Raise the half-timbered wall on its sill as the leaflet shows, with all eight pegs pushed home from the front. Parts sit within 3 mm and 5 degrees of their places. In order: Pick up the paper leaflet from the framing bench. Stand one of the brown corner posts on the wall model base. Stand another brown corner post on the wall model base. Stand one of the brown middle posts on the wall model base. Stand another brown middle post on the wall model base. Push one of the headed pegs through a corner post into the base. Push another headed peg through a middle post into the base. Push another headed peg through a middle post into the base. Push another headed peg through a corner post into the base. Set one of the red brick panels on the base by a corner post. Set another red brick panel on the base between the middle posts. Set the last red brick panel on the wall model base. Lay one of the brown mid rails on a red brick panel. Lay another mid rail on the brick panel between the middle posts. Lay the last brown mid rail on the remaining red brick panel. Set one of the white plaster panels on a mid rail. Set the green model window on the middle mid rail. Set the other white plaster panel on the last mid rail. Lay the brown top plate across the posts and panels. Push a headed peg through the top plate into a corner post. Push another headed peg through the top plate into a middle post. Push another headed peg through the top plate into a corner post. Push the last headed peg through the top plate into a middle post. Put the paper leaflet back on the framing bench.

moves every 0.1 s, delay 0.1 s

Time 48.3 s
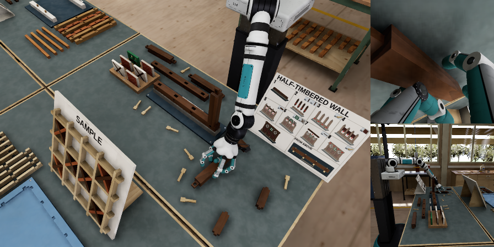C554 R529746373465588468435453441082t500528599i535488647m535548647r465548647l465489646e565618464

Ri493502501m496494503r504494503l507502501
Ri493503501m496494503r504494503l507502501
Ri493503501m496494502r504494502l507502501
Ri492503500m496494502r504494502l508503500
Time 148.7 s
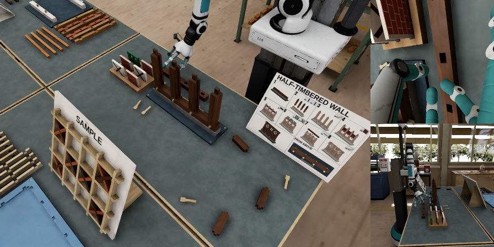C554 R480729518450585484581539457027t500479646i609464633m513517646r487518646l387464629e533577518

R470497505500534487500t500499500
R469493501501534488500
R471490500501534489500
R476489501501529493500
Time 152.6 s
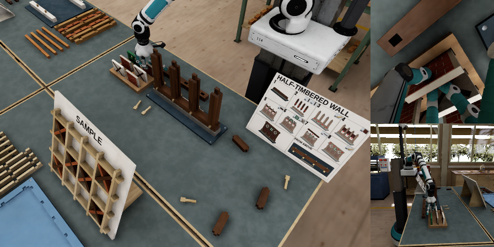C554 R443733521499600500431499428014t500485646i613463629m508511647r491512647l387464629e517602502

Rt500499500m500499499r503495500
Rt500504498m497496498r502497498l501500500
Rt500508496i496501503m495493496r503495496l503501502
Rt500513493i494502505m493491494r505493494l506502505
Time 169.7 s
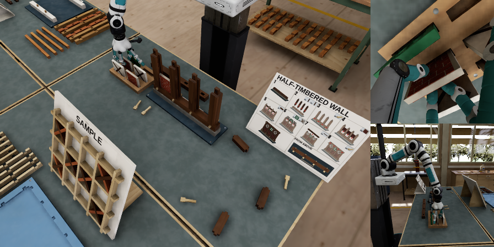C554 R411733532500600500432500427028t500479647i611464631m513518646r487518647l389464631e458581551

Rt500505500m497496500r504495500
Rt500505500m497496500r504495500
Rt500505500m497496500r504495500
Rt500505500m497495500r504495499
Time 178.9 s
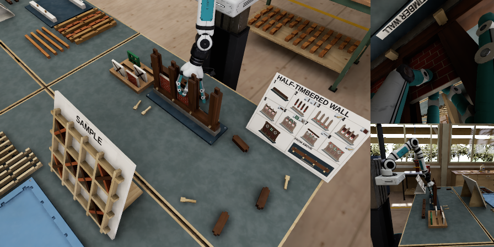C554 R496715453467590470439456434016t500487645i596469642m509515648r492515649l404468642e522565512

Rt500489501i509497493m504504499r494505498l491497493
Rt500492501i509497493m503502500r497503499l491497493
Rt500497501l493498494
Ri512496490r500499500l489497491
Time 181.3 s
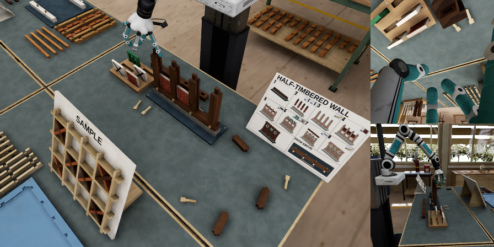C554 R439671483465594502441480422029t500478646i612464630m513518647r487518647l387464630e507543545

R460540515500503489500
R470546521499502490500
R479549525499502490500
R488551527499502491500
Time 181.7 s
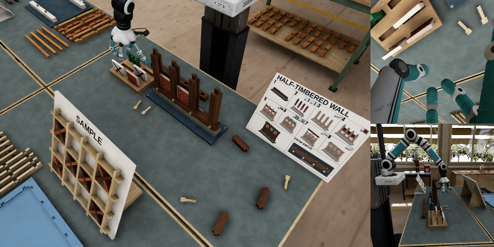C554 R423690489482598503435490424028t500478646i612464630m513518647r487518647l387464630e489555538

R495552527499502491500
R501550523499502492500
R504545518499502493500
R506535511498502495500
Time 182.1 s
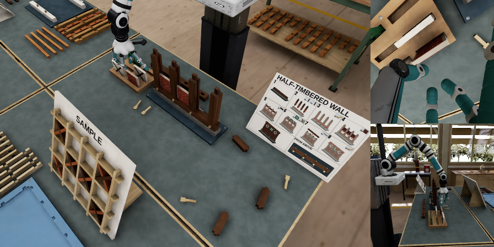C554 R422713499496600502432499426028t500478646i612464630m513518647r487518647l387464630e476568537

R505525505498501497500
R503516502
R501510501
R501505501
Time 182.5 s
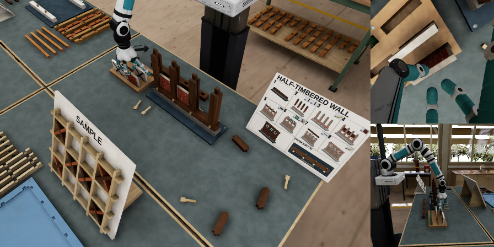C554 R424723501500600500431500427028t500478646i612464630m513518647r487518647l387464630e470576535

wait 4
R501499501
hold
hold
hold
R501506501
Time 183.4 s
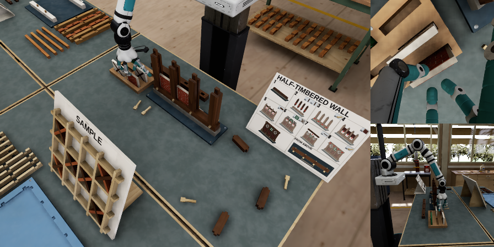C554 R424724501500600500431500427028t500478646i612464630m513518647r487518647l387464630e470577535

R501514501499500500500
R500516501
R500514501
R501511501
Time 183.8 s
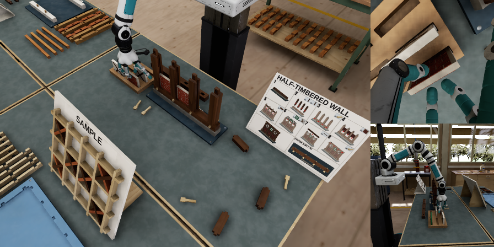C554 R424729501500600500431500427028t500478646i612464630m513518647r487518647l387464630e468580534

R501507501
hold
R500500501
hold
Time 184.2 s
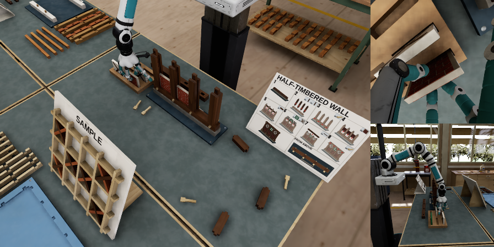C554 R424733501500600500431499427028t500478646i612464630m513518647r487518647l387464630e467583533

hold
Rt500501500m498498499r501499500
Rt500504500m497495499r503496500
Rt500504500m497495500
Rt500505500m497496500r503496500
Rt500505500m497496500r503496500
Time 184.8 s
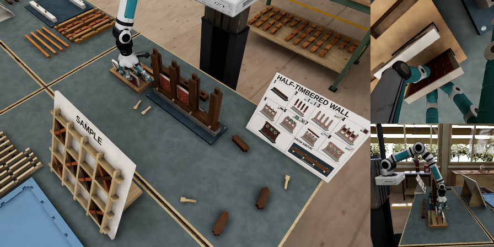C554 R424733501500600500431499427020t500482646i612464630m511514647r489515647l387464630e467583533

Rt500505500m497496500r503496500
Rt500505500m497496500r504496500
Rt500499500r504495500
Rt500502498m498497498r502497498
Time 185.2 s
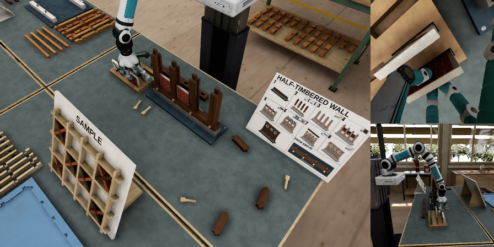C554 R424732501500600499431499427012t500486647i612464630m508511648r492512648l387464630e467583533

Rt500507496i499500501m496494496r503495496l502500501
Rt500512493i495502504m495493494r504494494l505501504
Rt500512494i492503507m495493495r504493495l506502505
Ri494502505m496492495l506502505
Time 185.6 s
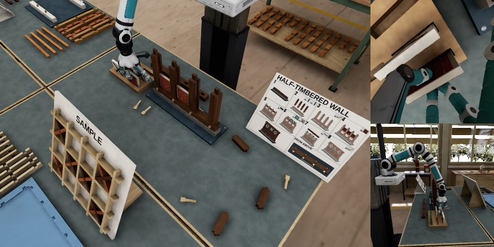C554 R424733501500600500431499427009t500487646i609465633m507510646r493510646l391464632e467583533

Ri494502505l506502505
Ri494502505r504492495l506502505
Ri494502504l506502504
R500496501i497501502l506502504
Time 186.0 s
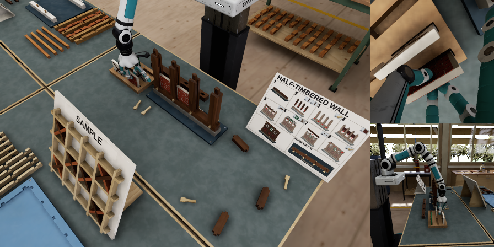C554 R424733501500600500431499427009t500487646i602467639m507510646r493510646l397467638e467583533

R500482501l505502503
R501466501r503492496l506502504
R501451501
R502444498
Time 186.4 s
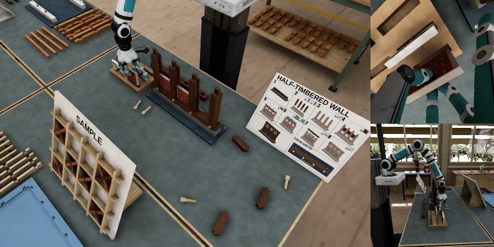C554 R424723501499600499431499427009t500487646i597469642m507510646r493510646l404469642e470577535

R506448483
R513457467501500499500t500511494i503499498m497491496
R521465457501499499500
R526469455501499500500
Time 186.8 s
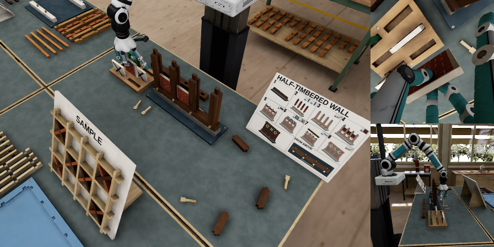C554 R428702491500600500431500427009t500487646i597469642m507510646r493510646l407470644e479564537

R532473457501499500500
R536474459
R540476463500499499500
R542476465500499499500
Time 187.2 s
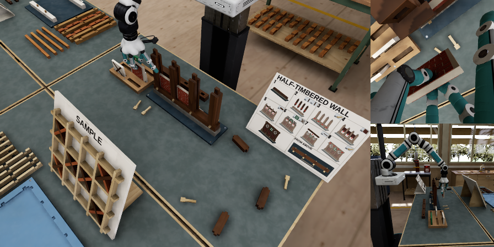C554 R443690472499600501432500426009t500487646i598468641m507510647r493510646l407470644e490560531

R544477467
R545476470501499500500m498491495l499500499
R545474473
R546472474
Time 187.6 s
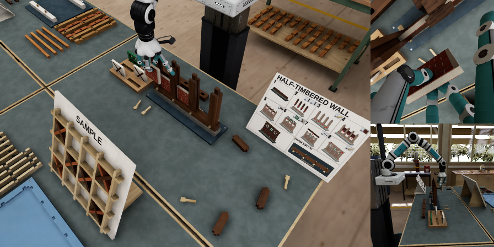C554 R462680457499600503433502425009t500487646i598468641m507510647r493510646l407470644e501557527

R546470475r502492496l502500501
R546470477
R547469478499501500500
R547470479498501500500
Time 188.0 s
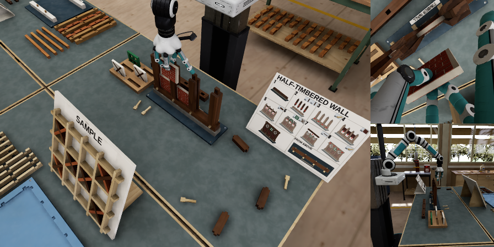C554 R483667445499600503433501426009t500487646i598468641m507510646r493510646l408470644e511553527

R548471480
R549474481498501500500
R548481484
R544488487499501499500
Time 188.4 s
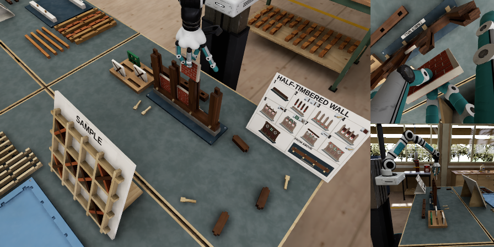C554 R504656436498600500432499427009t500487646i598468641m507510646r493510646l408470644e521550527

R533497492
R521503496
R509507500500500499500
R502507501m499490495r501491496
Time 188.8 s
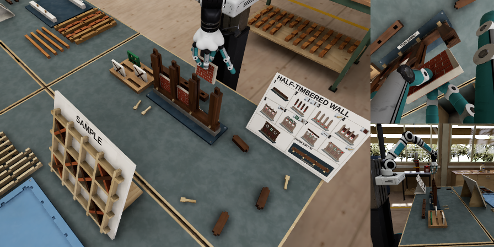C554 R517656432499600500431499427009t500487646i598468641m507510646r493510646l408470644e526551526

R500505502
hold
hold
hold
hold
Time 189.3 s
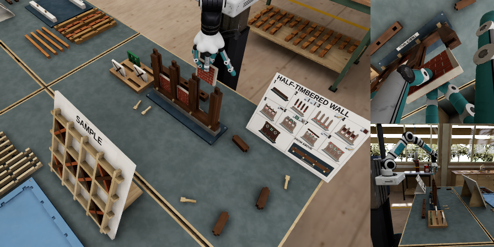C554 R517658432500600500432499427009t500487646i598468641m507509646r493510646l408470644e526552525

hold
R499498502
hold
hold
R500499502
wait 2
R500505502501500498500
R499511501501501497500
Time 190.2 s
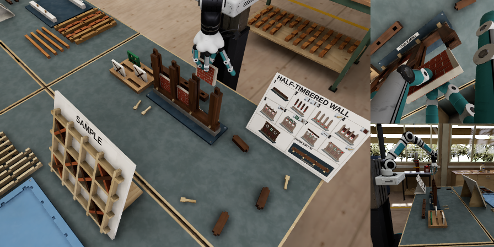C554 R517658432500600500432499427009t500487646i598468641m507509646r493510646l408470644e526552525

R498515501501501498500
R499516501
R500513502
R501509502
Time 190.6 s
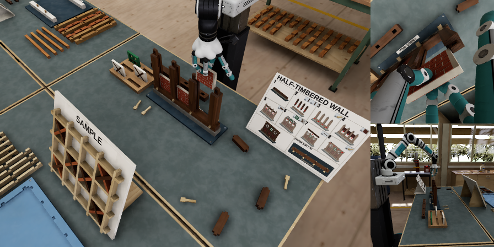C554 R516664432503600502431503428009t500487646i598468641m507509646r493510646l408470644e525555522

R500509502
R500511502t500512493m500491496r500491496
R500516502
R500521502499500500500
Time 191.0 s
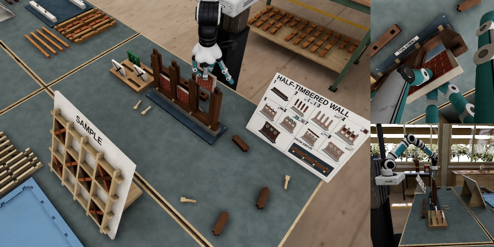C554 R517669432502600501431503428009t500487646i598468641m507509646r493510646l408470644e525556520

R500526502496500503500
R501530503492500507500
R501532504489500511500
R501531504487500512500
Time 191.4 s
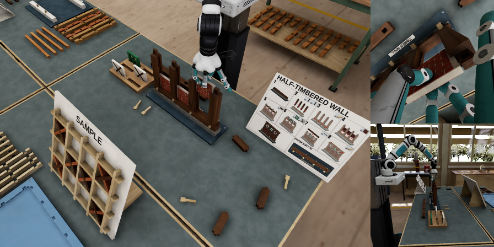C554 R517681432498600496431495428009t500487646i598468641m507510647r492510646l408470644e526559518

R501531503487500512500
R502530503488500511500
R502527503490500509500
R501522502491499508500m498489494
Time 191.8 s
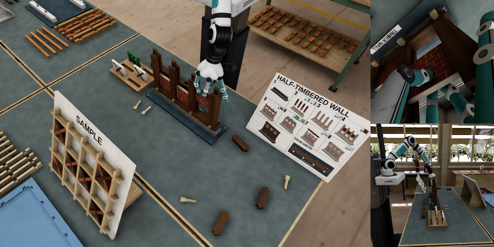C554 R517695432480596479434471431010t500488645i598468641m508511647r492511647l408470644e530561516

R500520502492499507500
R501519502494500505500
R500521502496500503500
R500523501t500508496m498487493r502488494
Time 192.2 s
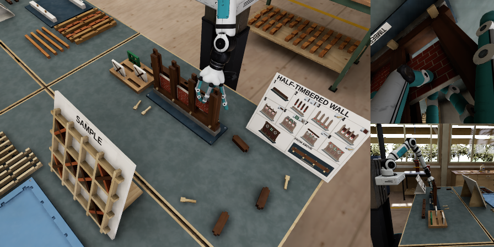C554 R517705433472591469438458434011t500489644i598468641m508512648r492512648l408470644e533565512

R499519501
R499511500
R499506500
R500504501
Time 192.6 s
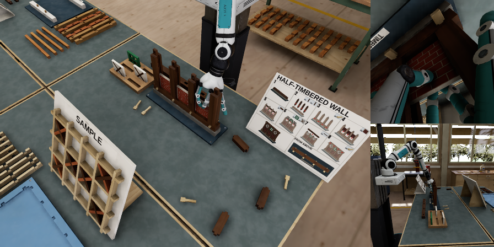C554 R517714433471590467438457434011t500489644i598468641m508512648r492512648l408470644e534571508

hold
R499500501
hold
Rt500507497m497486492r502487493
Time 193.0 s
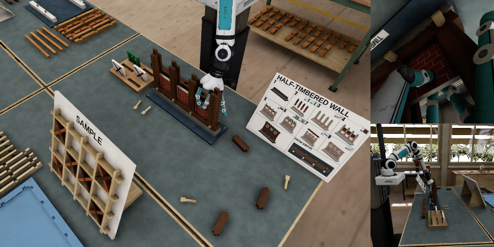C554 R517715433471590467438456434011t500489644i598468641m508512648r492512648l408470644e534572507

R500499501
hold
hold
hold
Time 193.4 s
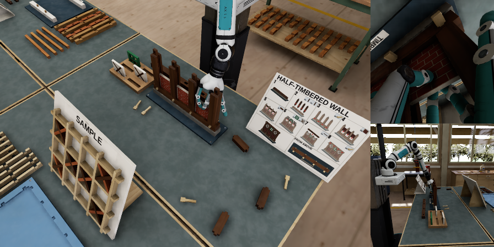C554 R517715433471590467438456435011t500489645i598468641m508512648r492512648l408470644e534572507

R500499502t500506497r503487492
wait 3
Rt500505498m495487492r505488493
Rt500502499i501500500m498493497r501494497
Rt500499500m501500500r499500500
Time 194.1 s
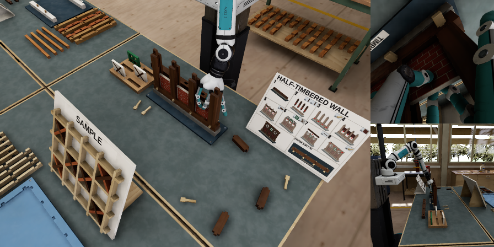C554 R518715433471590467438456435011t500489644i598468641m508512648r492513647l408470644e534572507

Rm501500500r499500500
Rt500499500m501500500r499500500
Rt500499500i499500501m501500499r499500499
R500499501t500498500i500500501m501501499r499501499
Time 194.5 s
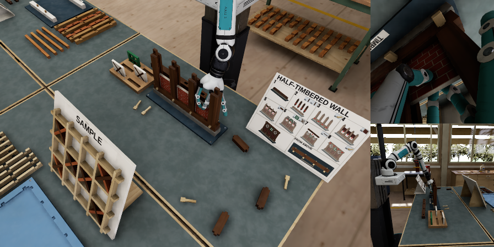C554 R517715433471590467438456435014t500488645i598468641m509514648r491514648l408470644e534572507

Rt500494500i501499499m504504499r496504499l497499499
Rt500490501i507497494m506506499r495505499l488496493
Ri509497493m504504499r496503499l489497492
Rt500496502m502501500r498501500l491498494
